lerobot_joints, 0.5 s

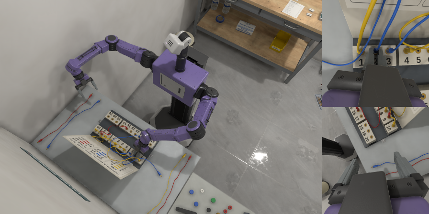R joints 116 86 75 87 -22 -111 -34, 472 -448 1091, 14 51 -85, 97 -26 0, 93. L joints 109 16 48 96 -105 -50 103, 600 47 908, 59 -9 -80, -15 -99 0, 11. Torso joints 773. Base. Camera 829 406 2477, -36 -25 -90, -59 81 1
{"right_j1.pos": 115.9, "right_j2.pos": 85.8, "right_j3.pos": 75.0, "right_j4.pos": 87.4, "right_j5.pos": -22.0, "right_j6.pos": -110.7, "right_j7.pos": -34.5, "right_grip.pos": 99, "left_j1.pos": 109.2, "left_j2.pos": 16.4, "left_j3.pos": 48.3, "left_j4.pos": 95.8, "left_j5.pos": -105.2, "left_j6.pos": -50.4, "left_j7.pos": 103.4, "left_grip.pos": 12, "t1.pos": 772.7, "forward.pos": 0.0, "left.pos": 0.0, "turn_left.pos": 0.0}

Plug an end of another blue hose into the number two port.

{"right_j1.pos": 115.9, "right_j2.pos": 85.8, "right_j3.pos": 75.1, "right_j4.pos": 87.3, "right_j5.pos": -21.9, "right_j6.pos": -110.9, "right_j7.pos": -34.4, "right_grip.pos": 99, "left_j1.pos": 109.3, "left_j2.pos": 17.0, "left_j3.pos": 49.1, "left_j4.pos": 96.5, "left_j5.pos": -105.2, "left_j6.pos": -51.5, "left_j7.pos": 103.6, "left_grip.pos": 23, "t1.pos": 772.5, "forward.pos": 0.0, "left.pos": 0.0, "turn_left.pos": 0.0}
